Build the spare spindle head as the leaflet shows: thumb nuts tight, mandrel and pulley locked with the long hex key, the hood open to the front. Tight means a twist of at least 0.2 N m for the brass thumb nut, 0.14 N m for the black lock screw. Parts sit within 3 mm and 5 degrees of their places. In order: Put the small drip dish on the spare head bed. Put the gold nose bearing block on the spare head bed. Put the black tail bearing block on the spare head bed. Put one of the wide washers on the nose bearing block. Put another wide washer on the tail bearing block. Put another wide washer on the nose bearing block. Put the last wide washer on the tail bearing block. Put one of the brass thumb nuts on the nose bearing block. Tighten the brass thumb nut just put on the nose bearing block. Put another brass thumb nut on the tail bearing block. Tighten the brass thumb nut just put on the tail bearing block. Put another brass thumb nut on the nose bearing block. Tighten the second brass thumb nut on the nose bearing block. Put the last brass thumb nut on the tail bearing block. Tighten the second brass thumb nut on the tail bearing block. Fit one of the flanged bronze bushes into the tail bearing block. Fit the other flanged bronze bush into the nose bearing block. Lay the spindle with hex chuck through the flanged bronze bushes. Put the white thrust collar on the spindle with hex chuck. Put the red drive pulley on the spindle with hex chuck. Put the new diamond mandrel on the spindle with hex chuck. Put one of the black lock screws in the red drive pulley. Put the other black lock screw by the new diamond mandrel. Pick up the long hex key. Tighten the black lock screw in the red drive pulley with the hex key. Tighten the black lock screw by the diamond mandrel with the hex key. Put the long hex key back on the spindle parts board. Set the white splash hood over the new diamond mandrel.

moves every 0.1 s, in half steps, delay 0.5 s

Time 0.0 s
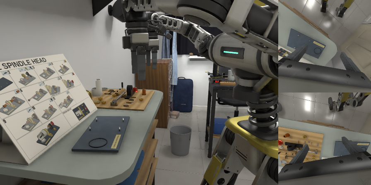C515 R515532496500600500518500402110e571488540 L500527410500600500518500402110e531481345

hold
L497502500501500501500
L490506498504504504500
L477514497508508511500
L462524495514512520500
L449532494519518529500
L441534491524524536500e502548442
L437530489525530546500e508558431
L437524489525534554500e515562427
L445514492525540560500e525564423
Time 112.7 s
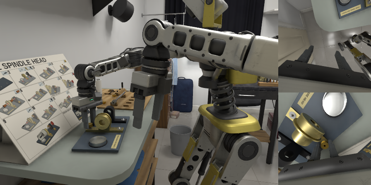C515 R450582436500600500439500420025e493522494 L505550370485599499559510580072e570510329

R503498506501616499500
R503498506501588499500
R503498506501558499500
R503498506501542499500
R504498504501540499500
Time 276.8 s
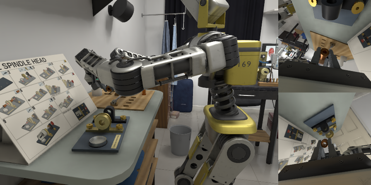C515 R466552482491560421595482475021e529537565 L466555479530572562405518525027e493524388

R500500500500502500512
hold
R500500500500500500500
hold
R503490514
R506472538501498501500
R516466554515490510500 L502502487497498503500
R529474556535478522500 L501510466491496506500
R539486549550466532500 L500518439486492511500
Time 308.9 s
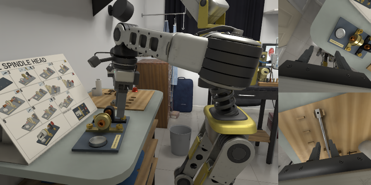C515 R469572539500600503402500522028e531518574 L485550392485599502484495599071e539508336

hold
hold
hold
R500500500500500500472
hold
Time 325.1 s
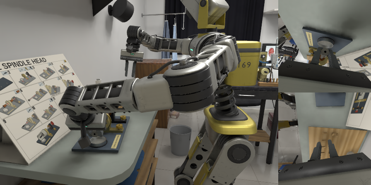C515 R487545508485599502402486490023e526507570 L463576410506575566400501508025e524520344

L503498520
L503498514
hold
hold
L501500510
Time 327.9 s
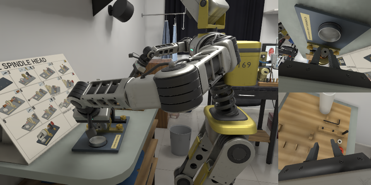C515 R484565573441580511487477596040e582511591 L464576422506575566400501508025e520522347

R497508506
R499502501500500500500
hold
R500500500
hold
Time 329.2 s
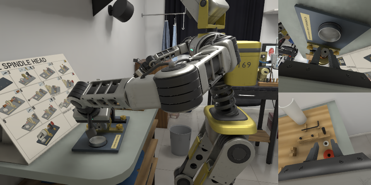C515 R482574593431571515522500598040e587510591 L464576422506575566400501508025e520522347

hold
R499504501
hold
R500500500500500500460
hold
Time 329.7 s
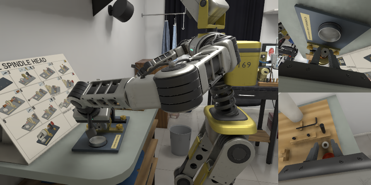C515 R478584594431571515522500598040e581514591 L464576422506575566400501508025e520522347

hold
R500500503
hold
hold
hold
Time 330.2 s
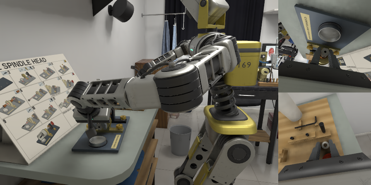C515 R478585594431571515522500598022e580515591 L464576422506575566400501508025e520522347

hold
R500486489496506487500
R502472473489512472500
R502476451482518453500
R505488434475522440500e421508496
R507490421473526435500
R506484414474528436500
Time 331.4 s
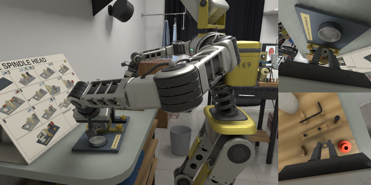C515 R479580578475597508542503591022e565516590 L464576422506575566400501508025e520522347

R487478409500536500500
R489478414500534500500
R491482425500530500500
R490482423499530499500e459494473
R489480416497532500500e452490465
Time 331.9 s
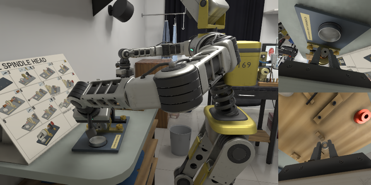C515 R478575557500600500564500577022e545517583 L464576422506575566400501508025e520522347

R489480414500534500500
R490480415500534500500
R490480421496532499500
R488480425489528500500
R489480414470530498500
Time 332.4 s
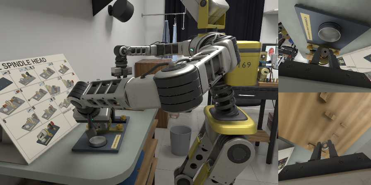C515 R475569532501600500586500552022e534517576 L464576422506575566400501508025e520522347

R489478397451534495500
R489476397436534492500
R489480405429528493500
R490498415429526496500
R488518422436522498500
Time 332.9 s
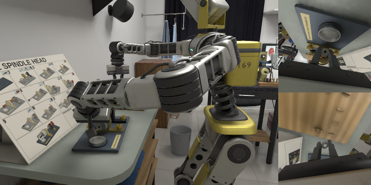C515 R472564512501600497596500528022e522516566 L464576422506575566400501508025e520522347

R491550442456514498500
R496574465477506500500
R499574482
R500558492
R500534497
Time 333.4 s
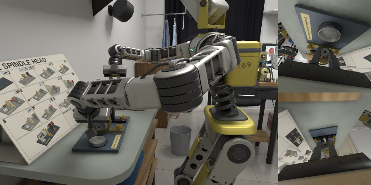C515 R469560484497580440600501497022e523526565 L464576422506575566400501508025e520522347

hold
hold
hold
R501500501500502500500
hold
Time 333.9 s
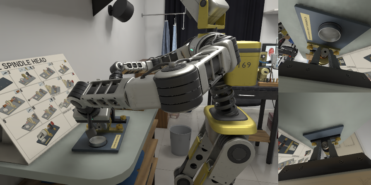C515 R468575476495570429600500492022e526539562 L464576422506575566400501508025e520522347

hold
hold
hold
R499500499
R497498494
R499498490
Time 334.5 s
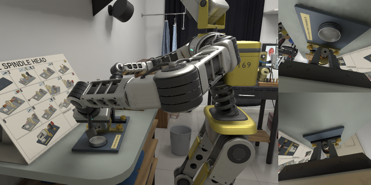C515 R468576476494570429600500491022e527540562 L464576422506575566400501508025e520522347

R500498492
R499500493
R499500496
R499500496
R500500494
R499500493
R500500492
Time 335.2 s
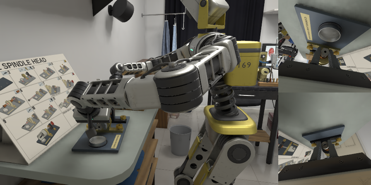C515 R468576475494570429600500491022e526540561 L464576422506575566400501508025e520522347

R499500490
R499500487
R499500490
R499500490
R499500490
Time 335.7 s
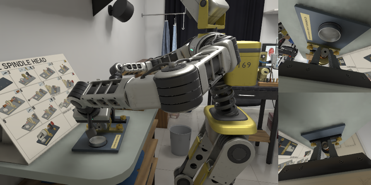C515 R468576473494570429600500491022e525540560 L464576422506575566400501508025e520522347

R499500490
R499500490
R499500490
R499500490
R500500492
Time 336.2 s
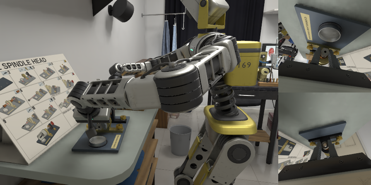C515 R468576470494570429600500491022e524540558 L464576422506575566400501508025e520522347

R499500490
R500500489
R499500490
R499500490
R500500492
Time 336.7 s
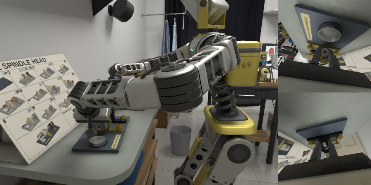C515 R467576467494570429600500491022e522540556 L464576422506575566400501508025e520522347

R500500494
hold
hold
L500498500
hold
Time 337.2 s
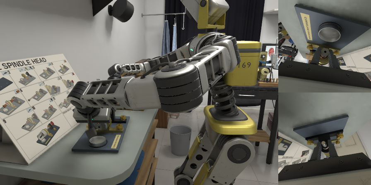C515 R467576464494570429600500491022e521540554 L464576422506575566400501508025e520522347

hold
hold
R500500500500500500511 L500500503500500500512
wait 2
L500502497
R501498501 L500498497
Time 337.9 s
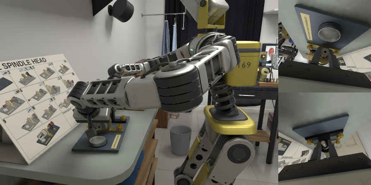C515 R467576464494570429600500491022e521540554 L464576422506575566400501508025e520522347

R503482520500498500500 L502480493
R504464547501498501511 L503458486499504501500
R510466582507492502500 L515446469486514514500
R520480609513486504500 L532446452473526526500
R522490623514482506500 L542454443463534533500
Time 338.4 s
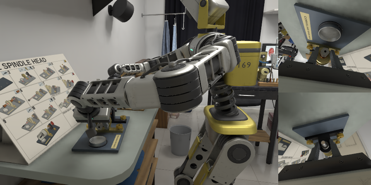C515 R467576463494571429600500491033e521540554 L464576423506575566400501508037e520522347

R524496625517480506500 L543460441458538535500
R524500625517480506500 L543462441457542533500
R522498623517480506500 L545462440456544529500
R524498625517480506500 L545462440454544525500
R522498626515480504500 L543462441454544522500
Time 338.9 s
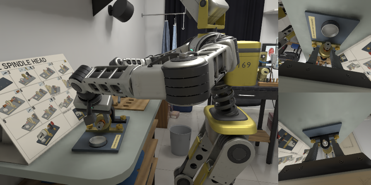C515 R469570476496573432600501495044e526535564 L466568418505580560401495515037e524517344

R522498626515480504500 L536468451462538518500
R521496625515480504500 L527474462470528512500
R521498625517478503500 L516486479483516505500
R522498626517478503500
R522498626516478502500 L500500500
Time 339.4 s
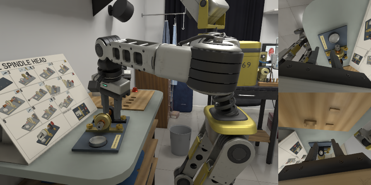C515 R476569513503583444599507516044e538529577 L479556400493597521421481559037e534511338

R522496626516478502500
R524498625516478502500
R522496626516478502500
R522496623516478502500
R519498618516480502500
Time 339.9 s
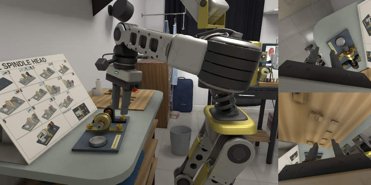C515 R482568546509590458593507535044e547523583 L485550392485599501438490578037e538509336

R516512588513484502500
R511524551507490502500
R505522523
hold
hold
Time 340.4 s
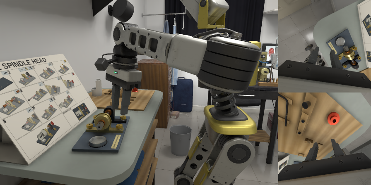C515 R487567577514595471585503552044e551520586 L485550392486599501438490578037e538509336

hold
hold
hold
hold
R501520496
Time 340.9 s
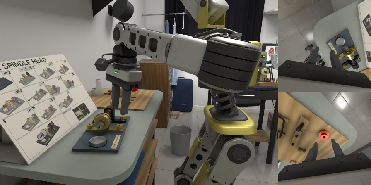C515 R491570594516596479580500560044e551519586 L485550392486599502438490577037e538509336

R503540494
R503550494
R503546494
R503536494
R503524497
hold
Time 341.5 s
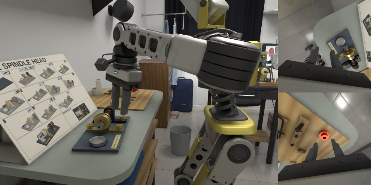C515 R491573593516597479580500560044e552520586 L485550392486599502438490577037e538509336

R500504500
hold
R500500500500500500460
R500500500500500500460
R500500500500500500465
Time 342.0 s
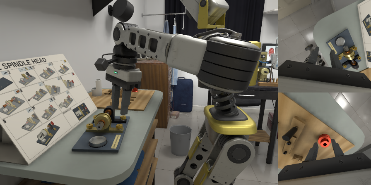C515 R491583592516597479580500560044e552523586 L485550392486599502438490577037e538509336

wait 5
R497480483496514499500 L497500528514490495522
R496462462489530497500 L493498562527480488500
R494458439480548494500 L489496592540472481500
R490468423473564493500 L488492612548464475500
R487472415469570491500 L487490621551462470500
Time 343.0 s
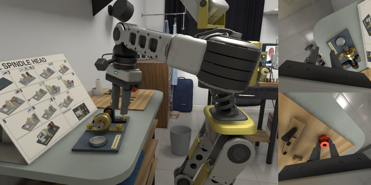C515 R491583592516597479580500560027e552523586 L485550392486599502438490577037e538509336

R487470412466570488500 L485490620551462467500e453506526
R487470412465570484500 L487490613547466465500e457504525
R486470414464566480500e530492508 L487488602543470467500e460512525
R487472421465558478500 L489490589536476468500
R488472428465554478500 L489490580533480468500
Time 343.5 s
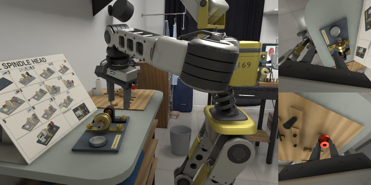C515 R490576582511593466593502537027e556522587 L483549407494597522425481563059e530510340

R491474425461552474500 L489488589536480462500
R489470419455552471500 L487486604540478455500
R487468418452552468500 L486486614542480448500
R487466418450548465500 L486484614542484445500
R488470425452540465500 L486482612540486444500
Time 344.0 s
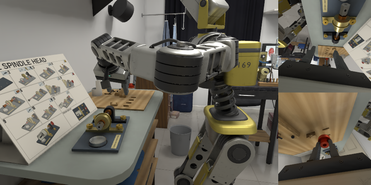C515 R487568559493578438597490476027e563521589 L480546436509579560405489529059e518513347

R490472432454534467500 L486482606536488448500
R490470429450532465500 L493490585526492464500
R490468423445530461500 L502498559513496482500
R490466421443526458500 L504500530506498494500
R490464421438524457500 L501500510
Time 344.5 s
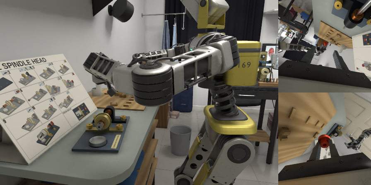C515 R483560536474551418565447446027e569521590 L476543466523543587404527512059e507523360

R490464421437520458500
R490466423438516459500
R491470436445512464500
R494476450455508471500
R496486470475504483500
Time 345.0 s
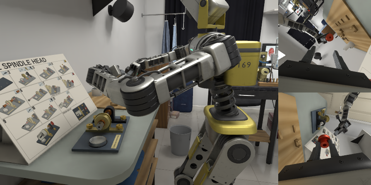C515 R480551516462521410525409468027e568525589 L475540486526517595415550514059e501533373

R499496490492502494500
hold
hold
L504506516503500503500
L509510533503500506500
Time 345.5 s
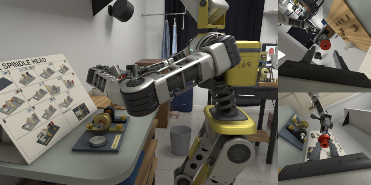C515 R478543498451490413489402517027e564536585 L475540486526517595415550514059e501533373

L512510541501502504500
L512506541
L509506533501500501500
L507504524
L503504511
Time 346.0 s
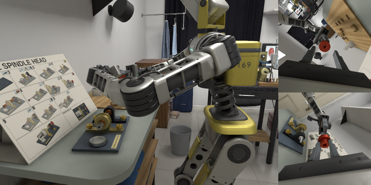C515 R478543497450488414487403521027e564537585 L475540486526517595414550514059e501534374

hold
L500500500
L500500500500500500460
L500500500500500500460
L500500500500500500460
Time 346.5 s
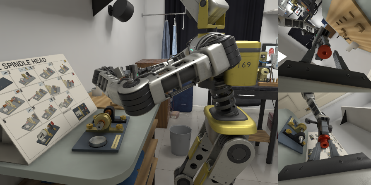C515 R478543497450488414487403521027e564537585 L478543496526516595413547516059e498536380

L500500500500500500490
L500500500500500500490
L500500500500500500490
hold
hold
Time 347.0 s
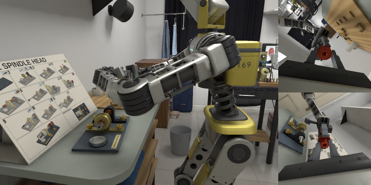C515 R478543497450488414487403521027e564537585 L478543496526516595413547516043e498536381

hold
hold
R500500500500500500512
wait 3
R507494513
R522482537
R525458557499504496520 L492500489489504505500
R513428565496512487500 L472504466469514514500
R499426551495514483500 L465504456463518516500
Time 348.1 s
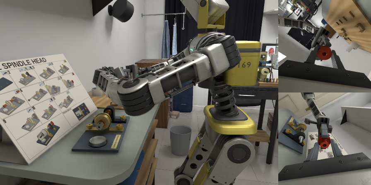C515 R478543497450488414487403521039e564537585 L478543496526516595413547516043e498536381

R493450527496510487500 L474504467473514512500
R489470508497506491500 L483504480481508510500
R487476504497506494500 L486502483484506507500
R487476504497506494500 L489502483486506505500
R489476503499506493500 L488502484487506507500
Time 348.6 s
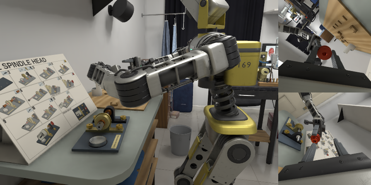C515 R482532509444490417482404523059e572527589 L474543492530531590411544515043e496530381

R489476503499506493500 L486502483487508507500
R489476503497506491500 L486500483486508505500
R489478503497506491500 L488502484486506505500
R487474504497508491500 L488502481484506507500
R486470503497512489500 L483502477483510508500
